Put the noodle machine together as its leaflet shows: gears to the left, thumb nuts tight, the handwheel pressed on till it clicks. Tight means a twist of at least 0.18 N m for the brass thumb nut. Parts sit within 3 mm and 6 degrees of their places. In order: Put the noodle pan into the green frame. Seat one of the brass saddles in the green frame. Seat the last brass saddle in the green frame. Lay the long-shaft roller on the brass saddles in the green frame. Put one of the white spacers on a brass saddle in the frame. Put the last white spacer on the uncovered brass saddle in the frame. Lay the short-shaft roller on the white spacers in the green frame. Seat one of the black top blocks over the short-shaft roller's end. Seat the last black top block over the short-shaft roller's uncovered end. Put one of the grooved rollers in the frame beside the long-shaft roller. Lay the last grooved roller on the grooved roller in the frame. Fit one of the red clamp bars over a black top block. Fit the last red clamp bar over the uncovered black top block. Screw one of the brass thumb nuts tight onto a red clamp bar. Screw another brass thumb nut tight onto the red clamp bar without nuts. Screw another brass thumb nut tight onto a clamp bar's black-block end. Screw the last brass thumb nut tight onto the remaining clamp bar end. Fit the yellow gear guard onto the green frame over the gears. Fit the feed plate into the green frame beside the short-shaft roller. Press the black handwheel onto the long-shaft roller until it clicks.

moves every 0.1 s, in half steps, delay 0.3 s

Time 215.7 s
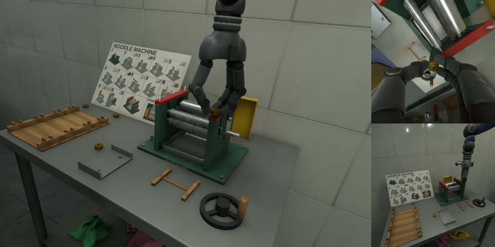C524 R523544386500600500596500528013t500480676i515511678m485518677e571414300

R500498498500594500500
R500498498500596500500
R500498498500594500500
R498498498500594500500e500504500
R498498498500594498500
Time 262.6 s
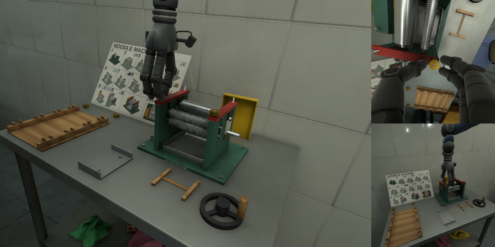C524 R487544408500600500471500404028t500474677i515525678m485525678e554415334

R496496497500404500500
R496496497500404500500
R496496497500404500500e497486505
R497496495502404500500
R497496495502404500500
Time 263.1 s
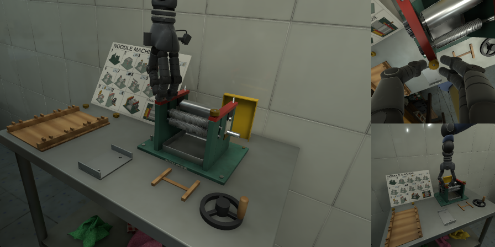C524 R486544407500600500558500419028t500474677i515525678m485525678e553411336

R499498496500406500500e497488504
R499498496500404500500
R496496497500406500500
R497494495500412500500e495484507
R499496496500426500500
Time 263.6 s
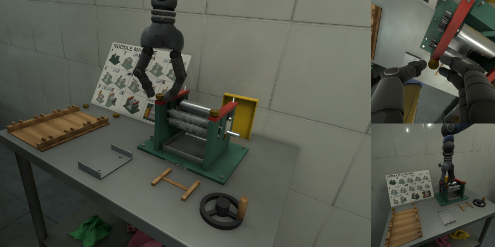C524 R486544407500600500600500496028t500474677i515525678m485525678e552407337

R498496498502460500500
hold
R498498498500498500500
hold
hold
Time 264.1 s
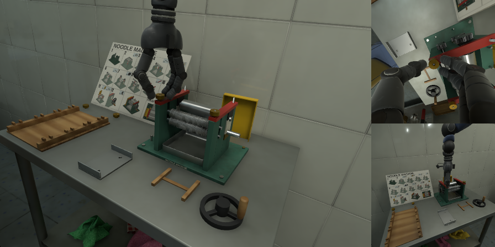C524 R486544407500600501584500554028t500474677i515525678m485525678e551404338

R496498497500504498500t500505500i500496500m500496500
R494502499
R494500499500504498500t500505500i500496500m500496500
R496498497500508500500t500505500i500496500m500496500
R498496498500516500500t500505500i500496500m500496500
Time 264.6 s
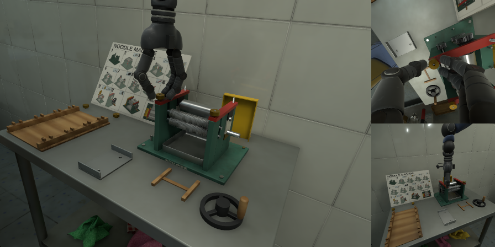C524 R486544407500600500584500554024t500476677i515523678m485523678e551404338

R498496498500528500500t500501500i500496500m500496500
R498496500500554500500i500496500m500495500
R498498502500580500500t500503499i500499500m500499500e500514500
R498498500500592498500t500508497i500498499m500497498
R498496500500596498500t500512496i500496498m500495498
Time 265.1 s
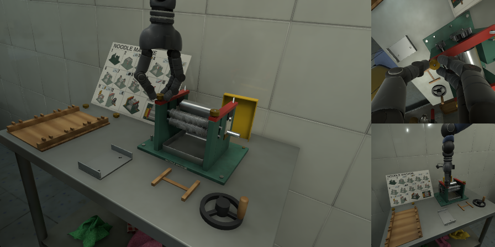C524 R486544407500600500593500537016t500480677i515518678m485518678e551405338

R498498500500596500500i500495498m500494498
R500496500500596500500t500511496m500493498
R500496498500594500500i500494498
R500496498500596498500e502510498
R500496498500596498500
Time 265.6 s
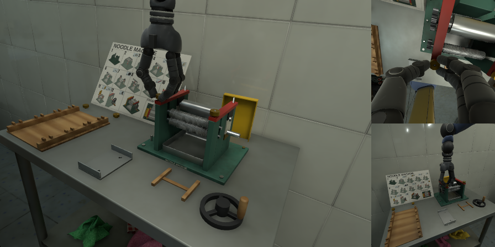C524 R486545407500600500588500453013t500482677i515518678m485518678e552409337

R500496498500594498500
R501496496500594500500
R501496496500594500500e503510496
R501496496500594500500
R499496496500594498500
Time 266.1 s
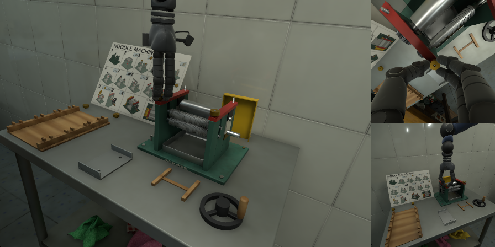C524 R486544408501600500517500401013t500482677i515517678m485517678e553413336

R499496496500596498500e503516495
R499496496500594500500
R497496495500594500500e503512495
R497496495500594498500
R497496495500594498500
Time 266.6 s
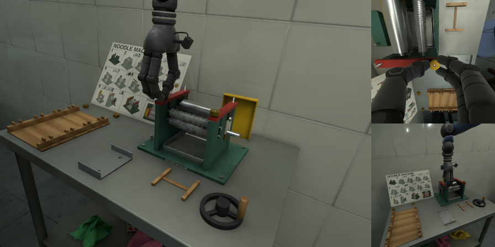C524 R487545408500600500433500426013t500482677i515517678m485517678e554417334

R497496495500594500500e503510495
R497496495500596500500
R495496497500596500500
R495496497500596500500e500510498
R495496497500596500500
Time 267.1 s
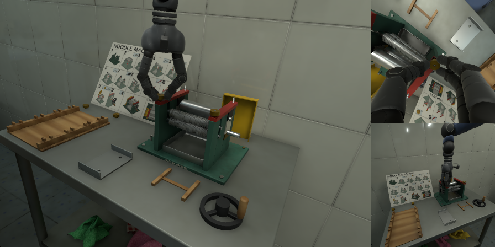C524 R487545407501600500400501506013t500482677i515517678m485517678e555420333

R495496497500594500500
R495496497500594498500
R494496499500596498500e500512498
R494496499500594500500
R496496499500594500500
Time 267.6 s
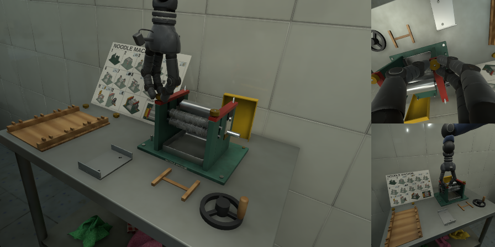C524 R487545406500600500443500582013t500482677i515517678m485517678e555423332

R496496501500592500500e500508498
R496496501502586498500
R496496501502574498500
R498496500500542500500
R498496500500514500500
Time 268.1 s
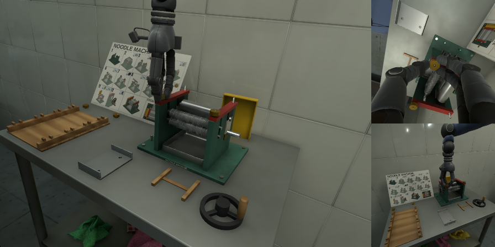C524 R486545406500600500527500596013t500482677i515517678m485517678e555426331

hold
hold
R498494500500492500500t500507497i500496498m500495498
R500494500500480500500t500502499i500499499m500499499
R500494498500450500500t500499500i500501500m500501500e502490498
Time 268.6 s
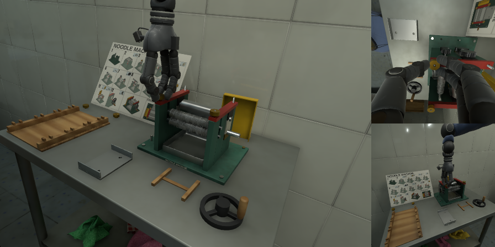C524 R486545406501600500552500585013t500482677i515517678m485517678e555427331

R500492498500420500500t500498500i500502500m500503500
R500492498500404500500t500497500i500503500m500504500
R500494498500402500500t500496499i500505500m500505500e502490498
R500494498500404500500t500494499i500507500m500507500
R498494500500406500500t500496499i500505500m500504500
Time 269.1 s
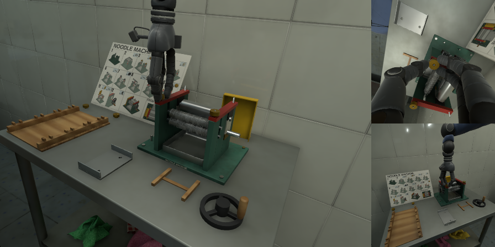C524 R487544406501600500510500599018t500479677i515519678m485519678e555425331

R498496498500406500500t500498500i500502500e500490502
R500496498500404500500
R500496500500404500500
R498498500500404500500e497492505
R498496500500404500500
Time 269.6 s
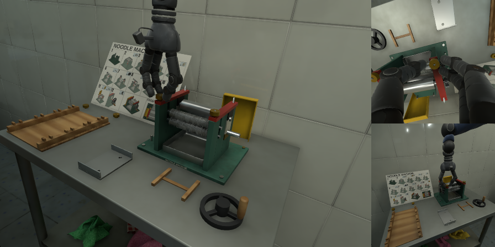C524 R487544407501600500428500569029t500473676i515525678m485525678e555423332

R498496500500404500500e497490505
R498496500500404500500
R496496501500406500500e497490505
R496498499500404500500
R498496500500404500500e497490505
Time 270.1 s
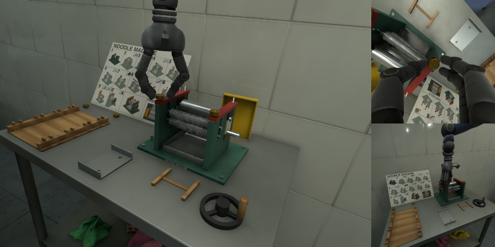C524 R487543407500600500401500484029t500473676i515525678m485525678e555419333

R498496500500402500500
R496496499500404500500e497488505
R494496499500404500500
R494496499500404500500
R495498497500402500500e496488507
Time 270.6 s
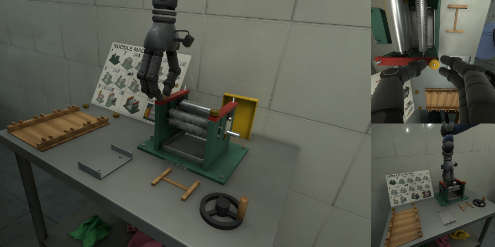C524 R487544408500600500452500412029t500473676i515525678m485525678e554416334

R496498497500404500500
R496496497500404500500
R496494497500404502500e497486504
R497496495500404502500
R497498495500404500500
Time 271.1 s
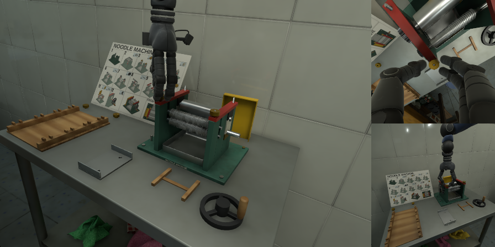C524 R486544408501600500541499409029t500473676i515525678m485525678e553413336

R497498495500404500500e497490504
R496496497500404500500
R497496495500404500500e497488504
R497494495500404500500
R499498496500412500500e497488504
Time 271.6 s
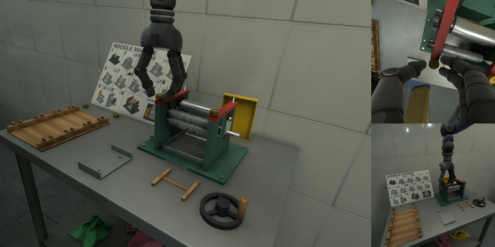C524 R486544407501600500597499476029t500473676i515525678m485525678e552409337

R498498498500424502500
R498496498500454500500
hold
hold
R496500497500502502500t500504500i500497500m500496500
